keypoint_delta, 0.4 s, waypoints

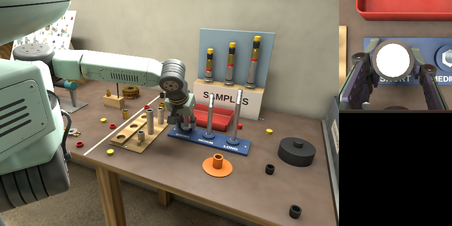R 57 429 738, 21 87 45, 90 1 -43, 38. Base. Camera 1236, 0 47 88, 100 1 0

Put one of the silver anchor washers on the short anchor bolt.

R500500500483500507517500491 B500500500
